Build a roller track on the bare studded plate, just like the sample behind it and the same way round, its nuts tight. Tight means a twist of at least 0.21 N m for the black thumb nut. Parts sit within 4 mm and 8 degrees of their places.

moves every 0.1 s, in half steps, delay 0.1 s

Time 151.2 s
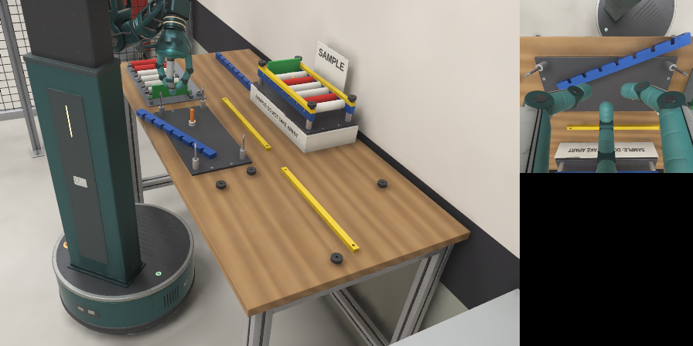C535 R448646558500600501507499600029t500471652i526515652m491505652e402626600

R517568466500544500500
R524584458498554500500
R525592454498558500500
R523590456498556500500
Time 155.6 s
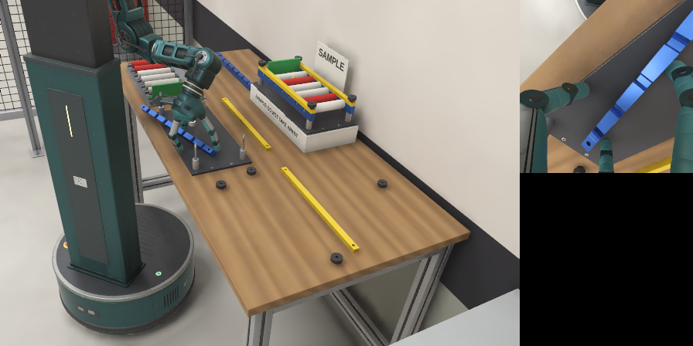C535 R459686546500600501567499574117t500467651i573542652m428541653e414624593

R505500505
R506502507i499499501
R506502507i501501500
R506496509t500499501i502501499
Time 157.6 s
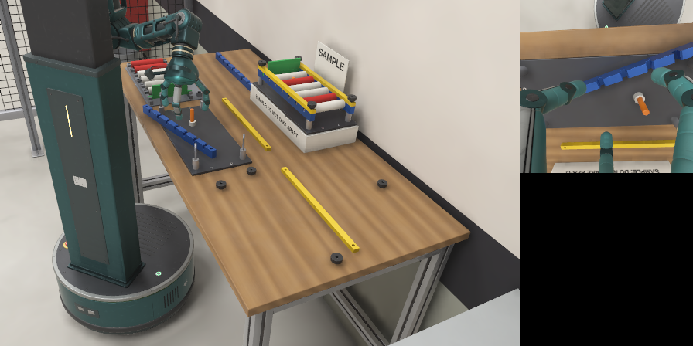C535 R451665562500600499504501600096t500463652i557533653m443533652e396627603

R475554528500452500500i490494500m511494500
R485570516500474500500i489494500m511494500
R495564507i490494500m511494500
R500540502i490494500m510494500
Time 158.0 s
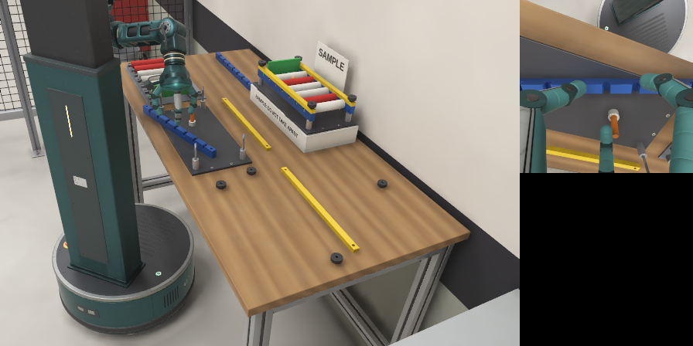C535 R447676567499600499475500597078t500463652i545526652m455526652e382625609

Ri490494500m510494500
Rt500502500i497498500m503498500
Rt500510497i489494497m511494497
Rt500498500i497498500m509495500
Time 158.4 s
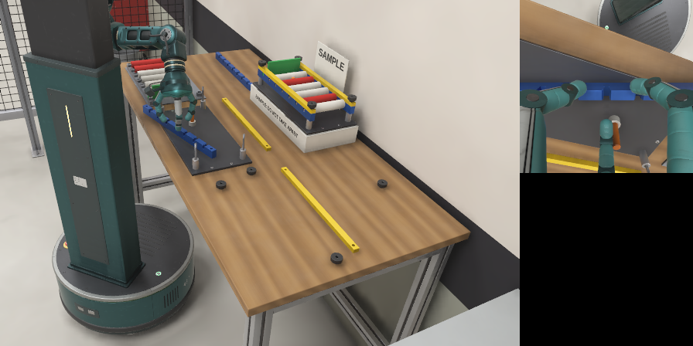C535 R447679567500600500475500597063t500464652i536521652m464521652e381625609

Rm507496502
Rm506497502
Rm507496501
Rm509495499
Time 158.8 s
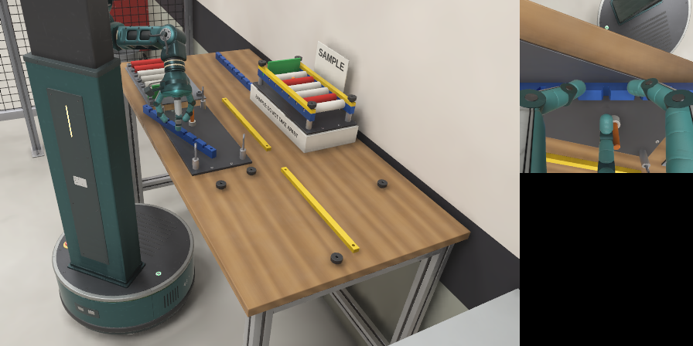C535 R447679567500600500475500597055t500462652i533519652m473516653e381625609

hold
hold
hold
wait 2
R500508500
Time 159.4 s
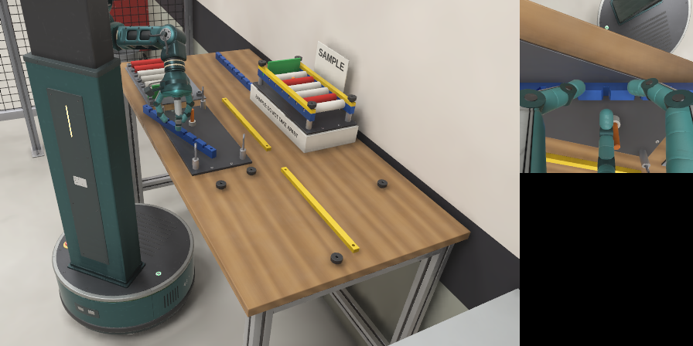C535 R447679567500600500475500597050t500462652i533519652m481511652e381625609

R500518500502500500500
R500528500
R502534500
R500526500
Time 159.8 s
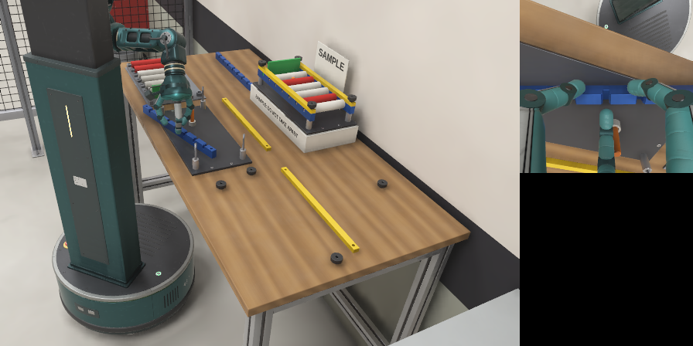C535 R447683567500600501475499597050t500462652i533519652m481511652e382625609

R500514500
R500506500
hold
hold
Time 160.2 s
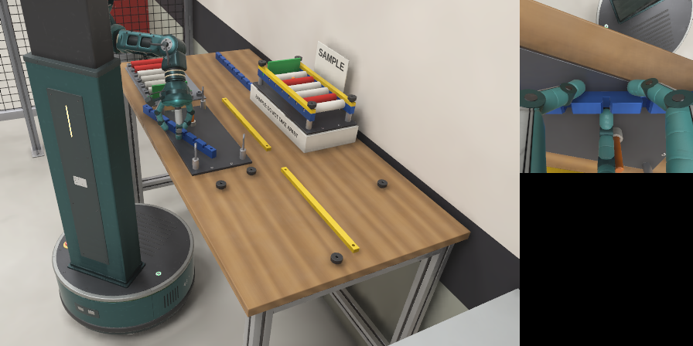C535 R447686567500600500475500597050t500462652i533519652m481511652e382625609

Rt500509500i492495500m506496501
hold
Rm506496501
Rt500503500m507496499
Rt500504500i497498500m508495499
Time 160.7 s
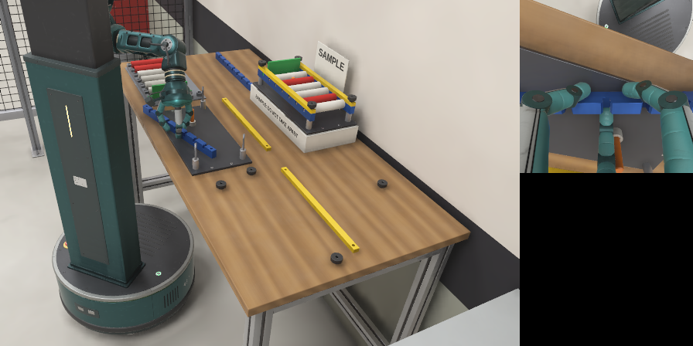C535 R447686567500600500475500597036t500469653i527515653m486508654e382625609

Rt500504500i496498500m508495498
Rt500505499m509495497
Ri495497498m512493494
Rt500505497m514492492
Rt500505497i495497496
hold
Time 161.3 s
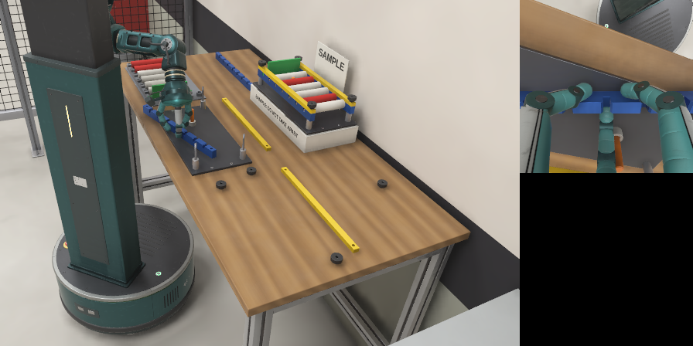C535 R447686567500600501475500597032t500471653i526515653m488507654e382625609

hold
R500476498
R499450496500504500500
R505420487500512498500
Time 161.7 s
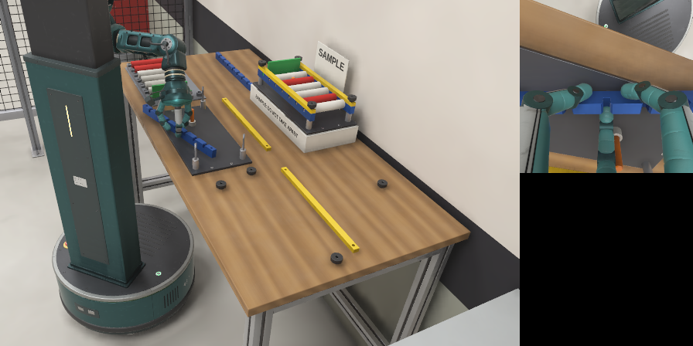C535 R447685567500600501475499597031t500471652i526515651m489507654e382625609

R506402478500522500500
R506394470500530500500
R507404468500534500500
R506452472498530502500
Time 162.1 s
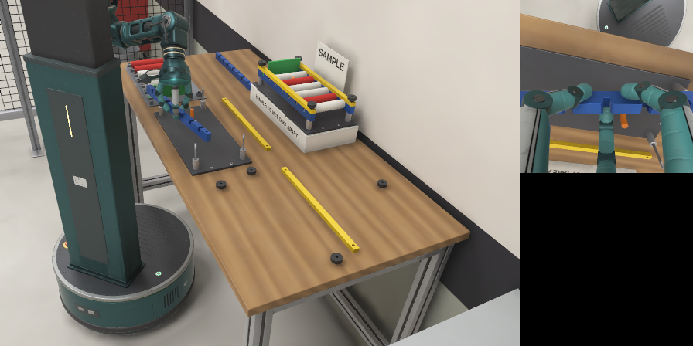C535 R448666563501600500490500599031t500471652i525515651m489507654e388626607

R504498479498522502500
R501512487500512500500
R499502496500504500500
R500498500
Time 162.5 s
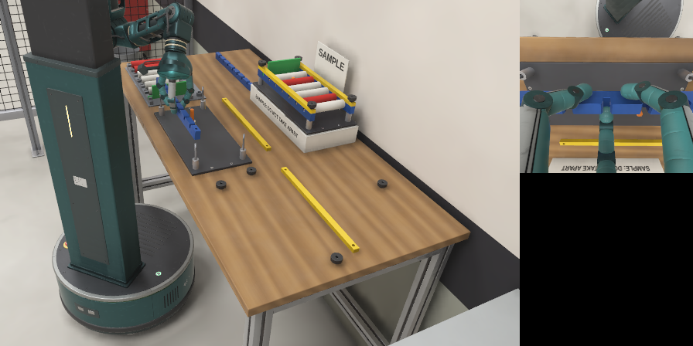C535 R448661558500600500507500600031t500471652i525515651m489507654e394627604

hold
R500500500500500498500
R498510498502500491500
R496520499505500485500
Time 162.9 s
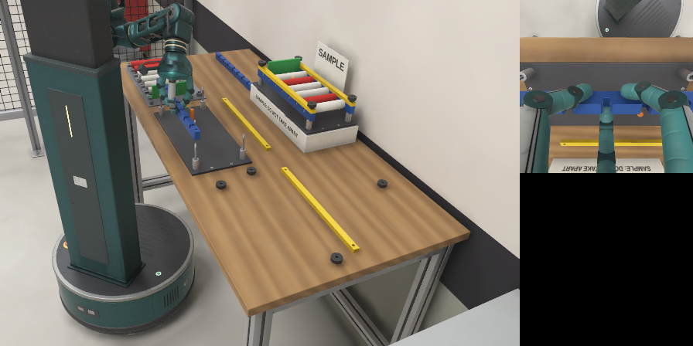C535 R449662558500600500507500600031t500471652i525515651m489507654e394626604

R496520501506500489500
R498512500
R500510500500500498500
R500512500
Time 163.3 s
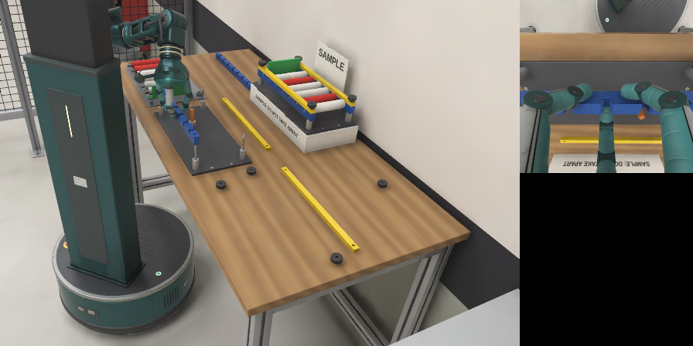C535 R448666558508600503507496600031t500471652i525515651m489507654e391626606

hold
R500500500
hold
hold
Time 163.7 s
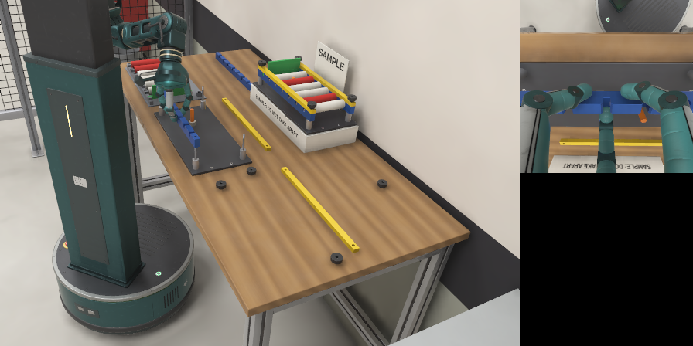C535 R448668558508600503507497600031t500471652i525515651m489507654e390626607

R500504500
R500510500
R498512500
R498510500
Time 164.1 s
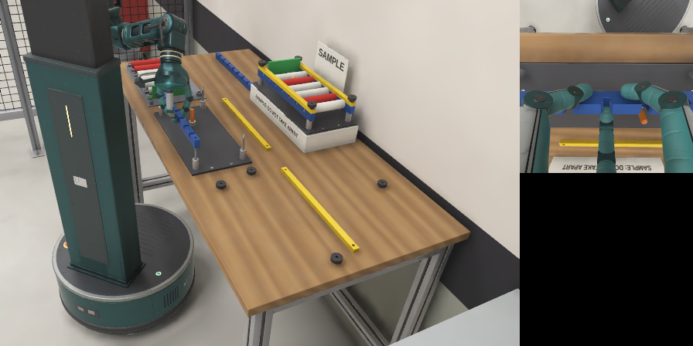C535 R448669558508600503507497600031t500471652i525515651m489507654e390626607

hold
R500500500
hold
hold
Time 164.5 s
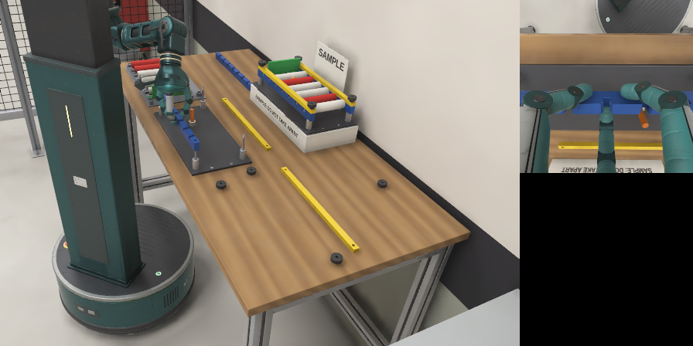C535 R448670559508600503507497600031t500471652i525515651m489507654e389626607

R500510500
R500524500
R498530500
R498526500
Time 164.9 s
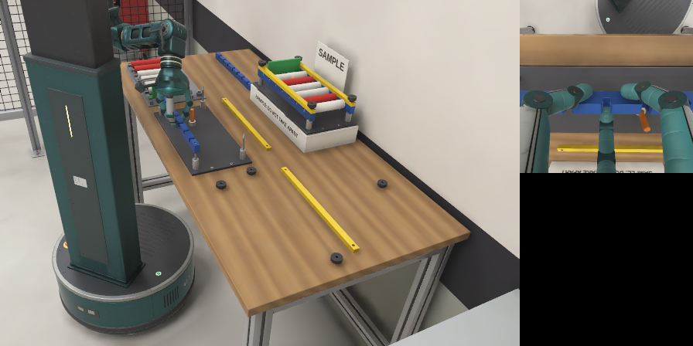C535 R448673558508600503507497600031t500471652i525515651m489507654e389626608

R500522500
R500516500
R500508500
hold
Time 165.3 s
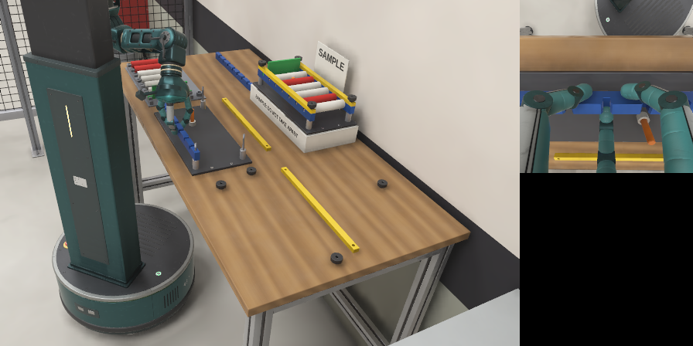C535 R448679558508600503507497600031t500471652i525515651m489507654e388626608

hold
Rt500500501i500500501m502499499
Rt500500501m501500499
R500498500t500499500i501500500m499500500
R500494500t500499499
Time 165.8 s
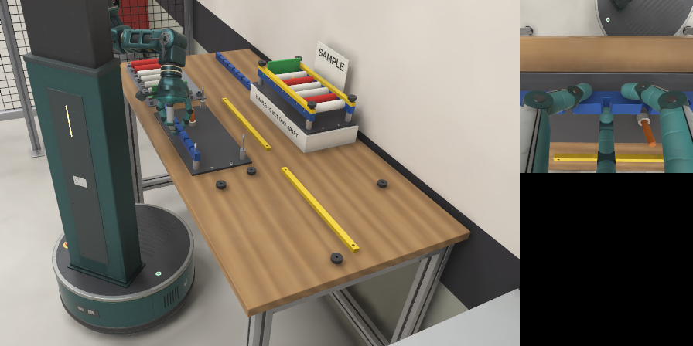C535 R448679558508600503507497600033t500470653i526515652m487507655e388626608

R500472500t500498499i502501499m499500499
R503450505500498500500t500497499i502501499m499501499
R511434530500492500500t500494500i506503500m495503499
R518432564498484502500t500491501i509505501m488507499
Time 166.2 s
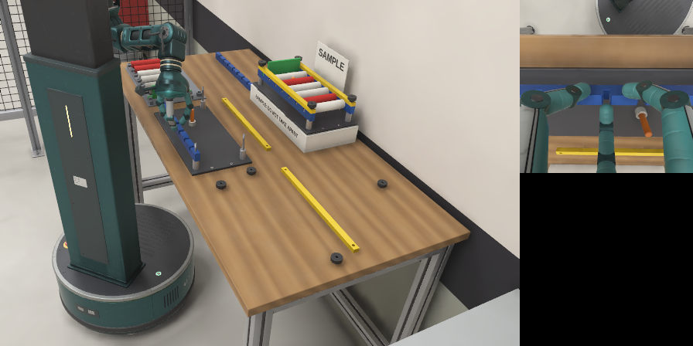C535 R448673559508600503506497600036t500468652i527516651m487508654e389626608

R526452593497478503500t500493501i507504501m485509499
R534476609498474502500t500497500i504502501m485509499
R536492619499470504500t500502500i500500501
R536498619499470504500i498499501
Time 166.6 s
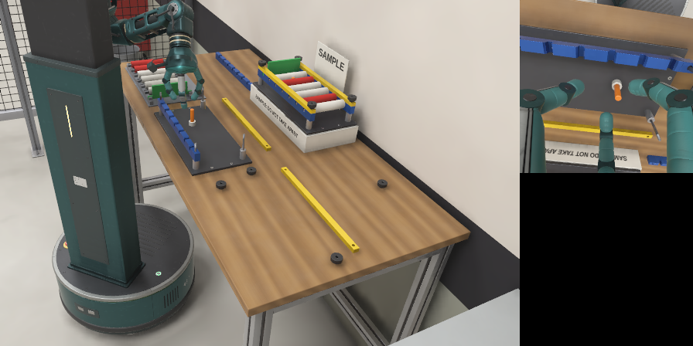C535 R454663577507600501491499600057t500460652i535520652m473516653e387626605

R536500619501470504500i497498500
R536500621501470504500
R538500621501470504500
R538500621501470504500
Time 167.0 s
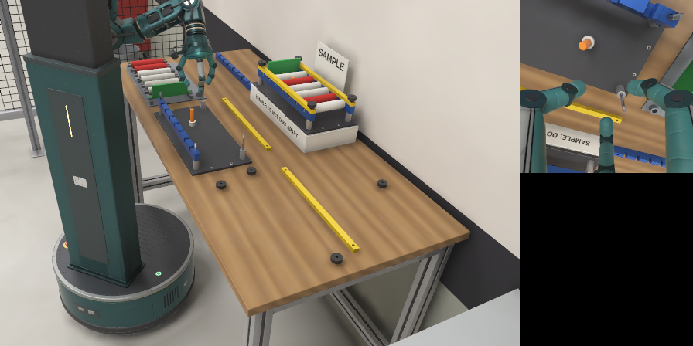C535 R461662602504600500469501595058t500463652i533519652m468519652e394626603

R536498619501472504500
R532498612501474504500
R528500592500478502500
R521500567500482502500
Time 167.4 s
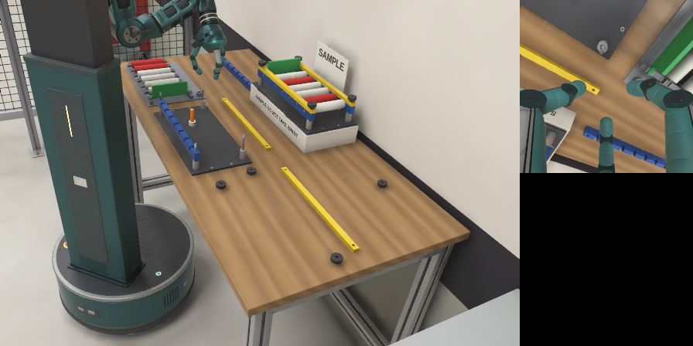C535 R469662627501600500450501587058t500463652i532519652m468519652e407626610

R512500536
hold
hold
hold
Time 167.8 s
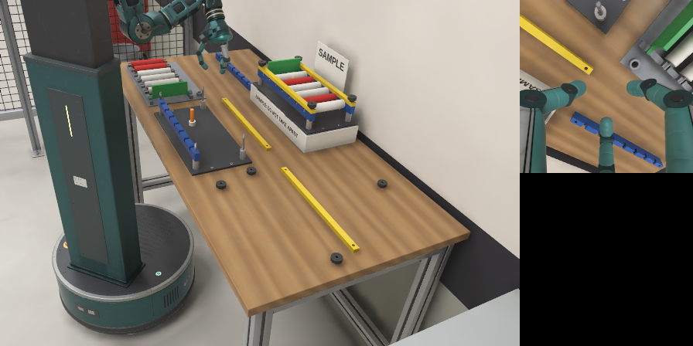C535 R472662636500600500444500583058t500463652i532519652m468519652e411624614

R500504500
R500518502e498518500
R498534502e500536500
R498546500500498500500e498546498
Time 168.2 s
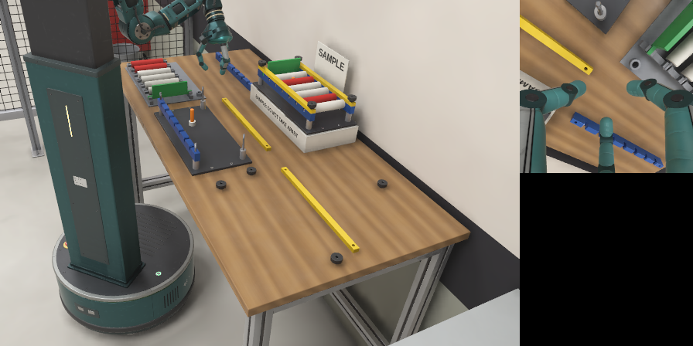C535 R472663636500600500444500583058t500463652i532519652m468519652e411626614

R500550500e498544498
R500550500e498542498
R500540500e500540500
R500526500e502540502
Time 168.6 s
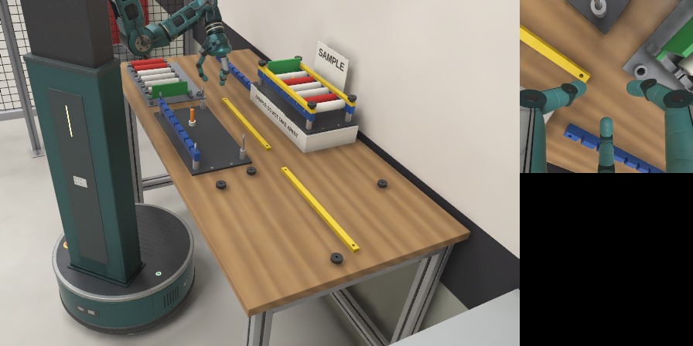C535 R472674636500600500443500582058t500463652i532519652m468519652e410635614

hold
hold
hold
hold
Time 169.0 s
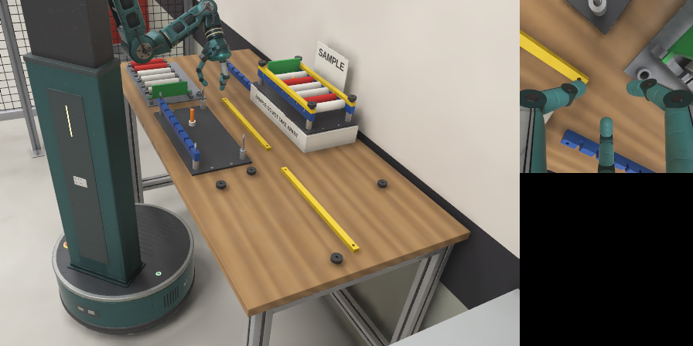C535 R472677636500600500443500582058t500463652i532519652m468519652e411640614

R500502500
R501502506
R506502527500496500500
R513500552500490500500
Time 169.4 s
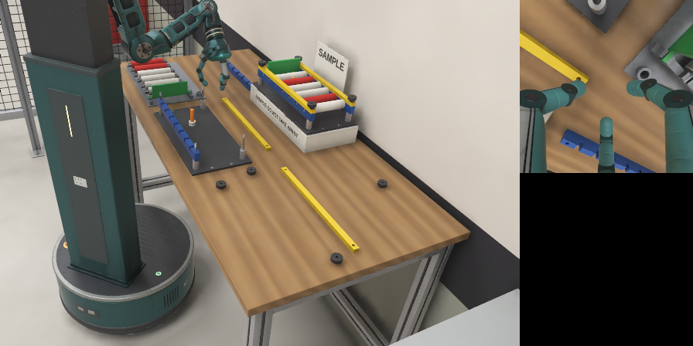C535 R472677637500600500443500582058t500463652i532519652m468519652e411640614

R519500578500484500500
R523502597500482500500
R525502607500480500500
R528502609500478500500
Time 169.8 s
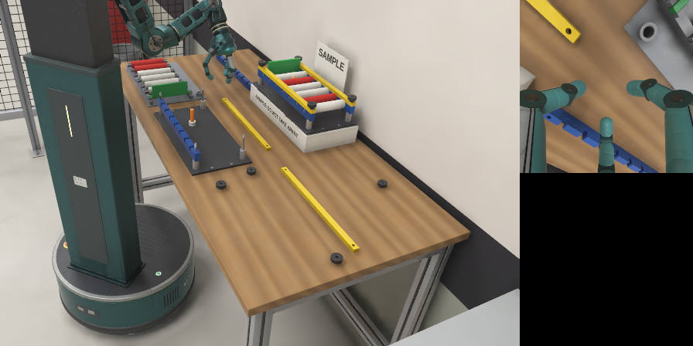C535 R476678655500600499434500575058t500463652i532519652m468519652e417637623

R528500611502478500500
R526500611502480500500
R525504607502480500500
R523508595502480500500
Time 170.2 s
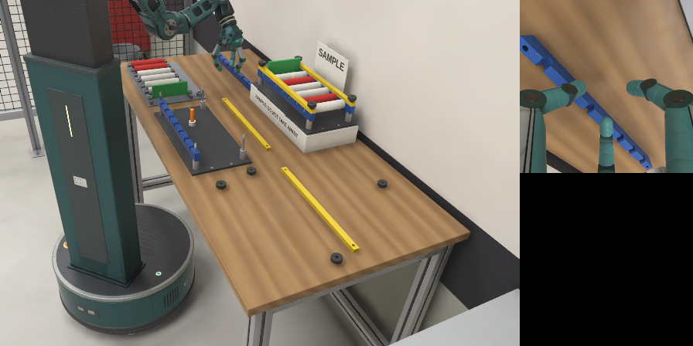C535 R482678679500600499423500563058t500463652i532519652m468519652e426629638

R518514574502486500500
R512516548502492500500
R507512521502496500500
R501504506
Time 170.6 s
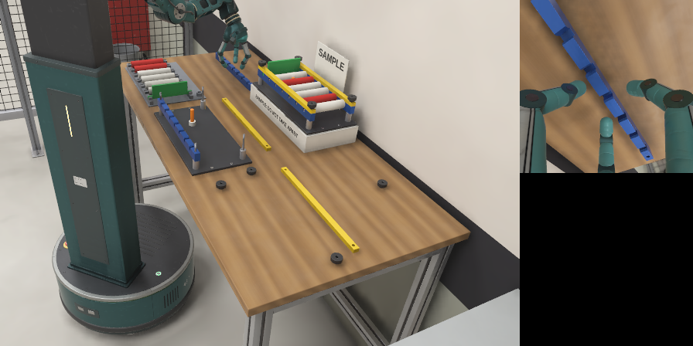C535 R485681693499600499417500556058t500463652i532519652m468519652e431619650

hold
hold
Rt500498500i493496501m499501500
hold
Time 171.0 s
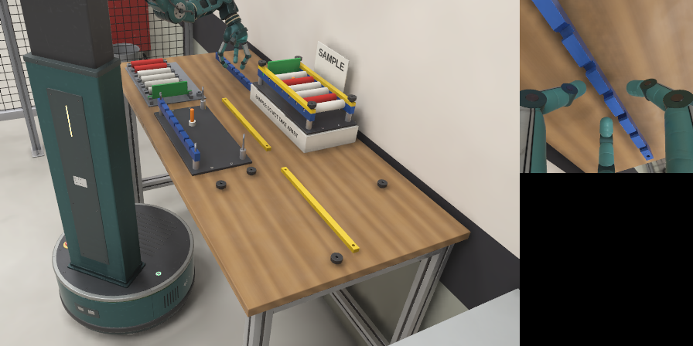C535 R485681693500600500417500556058t500463652i532518652m468519652e431619650

Ri492496501
Ri491495499
hold
hold
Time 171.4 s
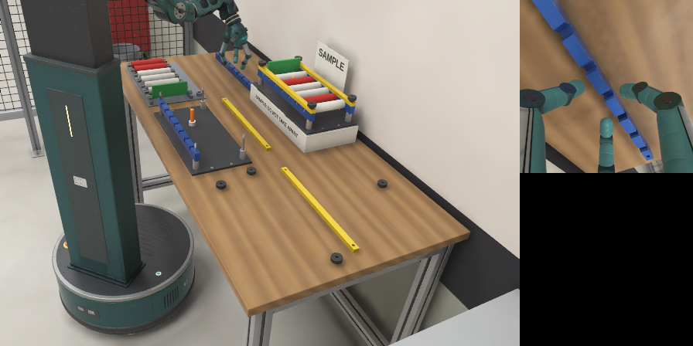C535 R485681693500600500417500556053t500461652i523513653m467519652e431619650

hold
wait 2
R500506500500500498500
R500516500
R498528498
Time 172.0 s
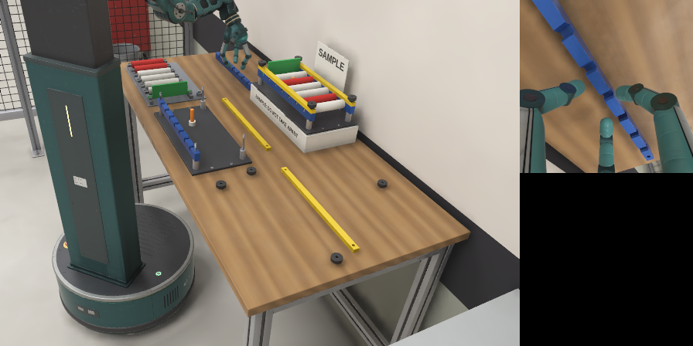C535 R485682693500600500417500556050t500461652i519511652m467519652e431619650

R500532500
R500526500
R500514500
hold
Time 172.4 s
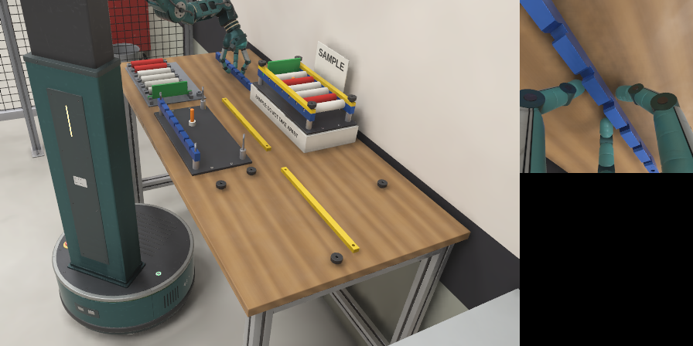C535 R485688693500600500417500556050t500461652i519511652m467519652e431618651

hold
hold
R500500500t500510500i494496501m508495500
hold
Rt500508500i494496501
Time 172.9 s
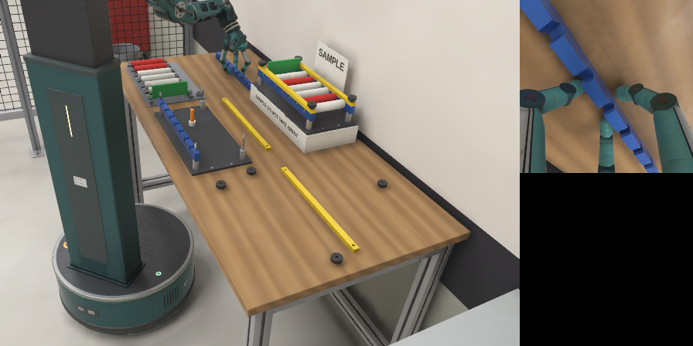C535 R485688693500600500417500556048t500463652i519511653m468519652e431618651

Rt500503500i493496499
Rt500503500m502499500
Rt500504500i492495498m503499500
Rt500505499i491495497m503498499
Rt500505499i490494496m504498499
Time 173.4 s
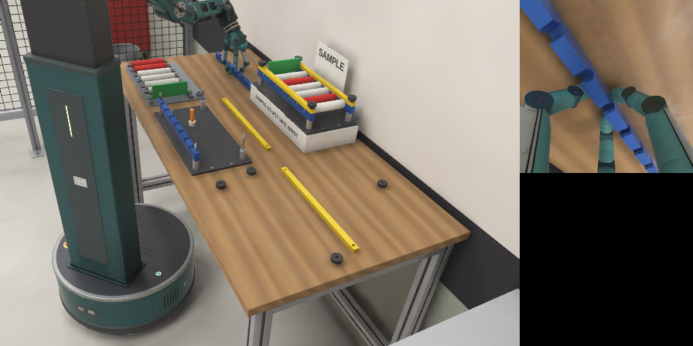C535 R485688693500600500417500556033t500470653i512507654m474515653e431618651

Rt500505498i488493494m505497498
Ri487492492
Rt500505497
hold
R500496500
R500474500
R500446498
R498418490
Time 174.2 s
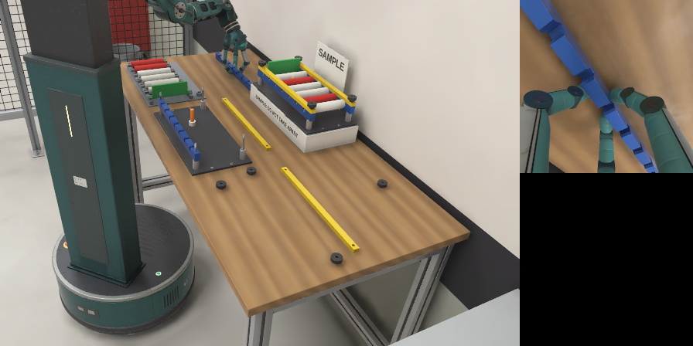C535 R485687693500600500417500556031t500471652i512507654m474515653e431619651

R491402475
R481418443
R472444410
R466470391
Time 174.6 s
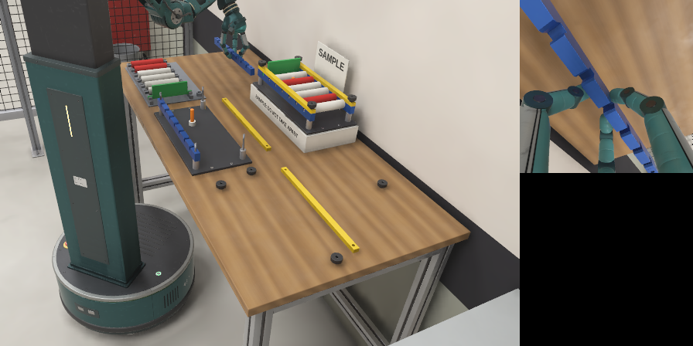C535 R483669687501600500417501556031t500471652i512507654m474515653e428624645

R465482387
R469490384
R473492383
R477494382
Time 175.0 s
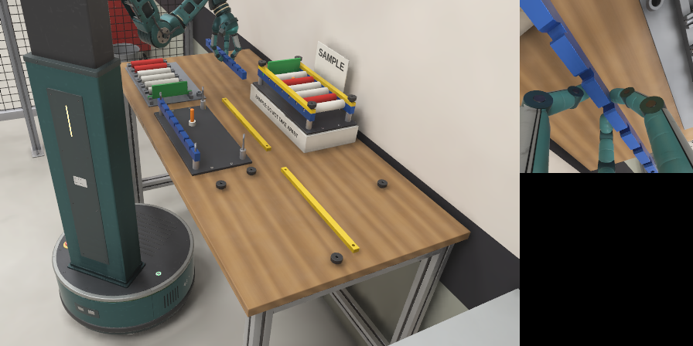C535 R476664663501600501417500556031t500471652i512507654m474515653e420635629

R483494381
R489492382
R493492381
R499492382
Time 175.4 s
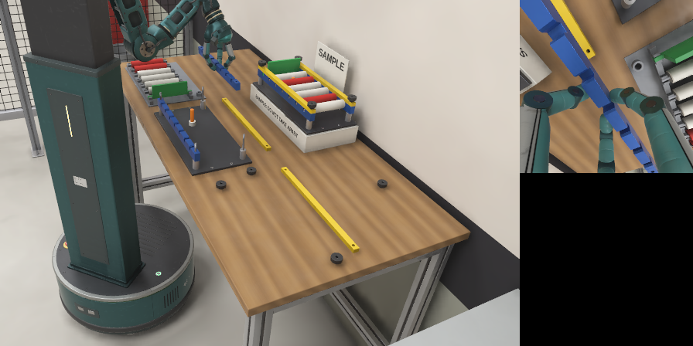C535 R472663638500600501417500556031t500471652i512507654m474515653e412640615

R503492383
R510492383
R515492382
R520490383
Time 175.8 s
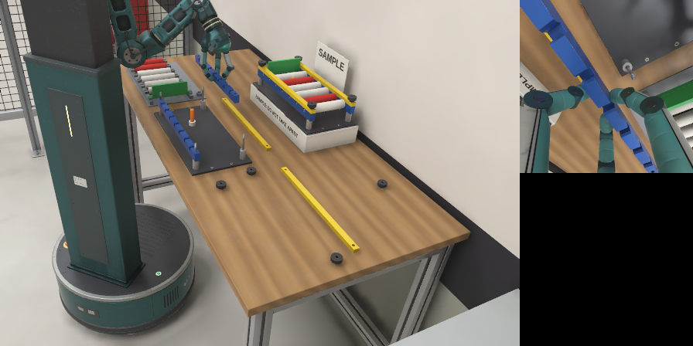C535 R473662613500600501417500556031t500471652i512507654m474515653e406642606

R522490385
R525492388
R524496395
R523502415
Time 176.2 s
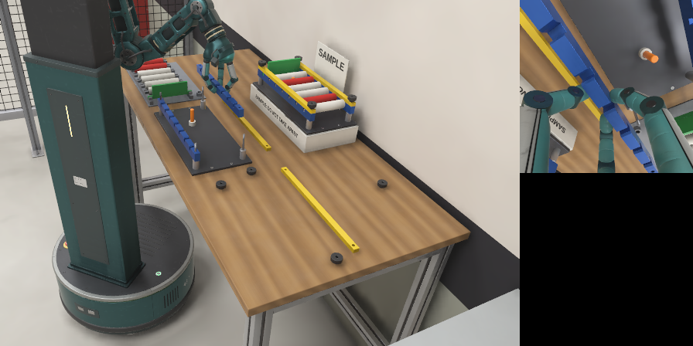C535 R477660588500600501417500556031t500471652i512507654m474515653e409641602

R516508441
R508506470
R502500491
R500498500
